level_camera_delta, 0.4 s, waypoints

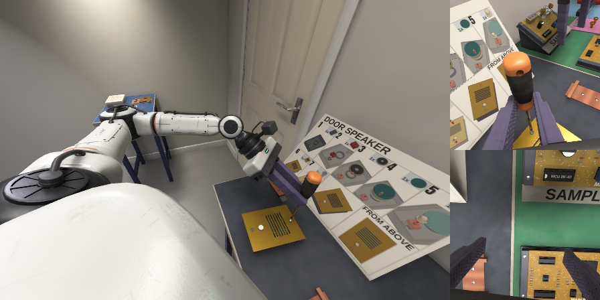R 355 385 -65, 0 100 0, 21 0 -98, 128. L 203 342 237, 71 55 -43, -51 0 -86, 26. Base. Camera 514, 0 62 78, 100 0 0

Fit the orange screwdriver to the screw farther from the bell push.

R500500500500500500501 L500502500500500500474
